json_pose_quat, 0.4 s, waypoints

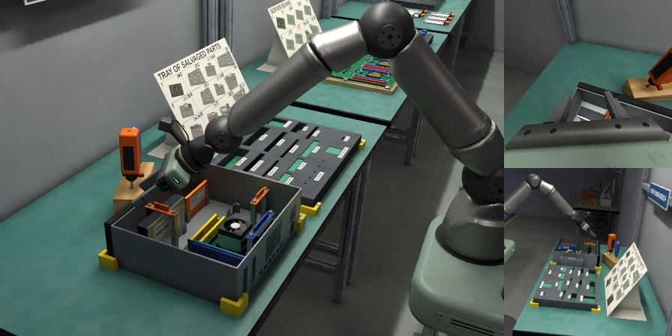R 701 273 173, 70 31 -64, 40 -92 0, 62. Base. Camera 90 1099 800, 35 -80 -49, -91 -42 3
{"arm": {"position": [0.701, 0.273, 0.173], "rotation": [0.087, -0.887, -0.185, -0.413], "gripper": 0.062}, "base": [0.000, 0.000, 0.000]}

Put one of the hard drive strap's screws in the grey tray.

{"arm": {"position": [0.683, 0.252, 0.173], "rotation": [0.027, -0.964, -0.109, -0.242]}}
